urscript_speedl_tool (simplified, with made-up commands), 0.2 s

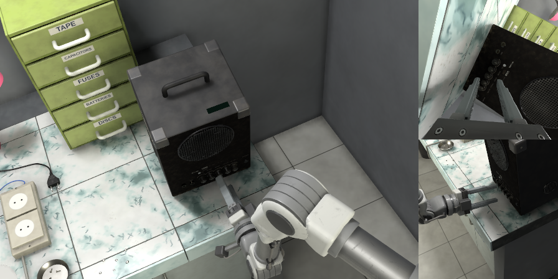R -101 1129 705, -34 14 93, -40 -92 0, 40. Camera 1192, -10 79 60, 99 12 0

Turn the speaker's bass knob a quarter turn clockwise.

speedl(in_tool([0.006, -0.014, 0.079, -0.14, -0.06, 0.00]), a=5)
rq_move(159)
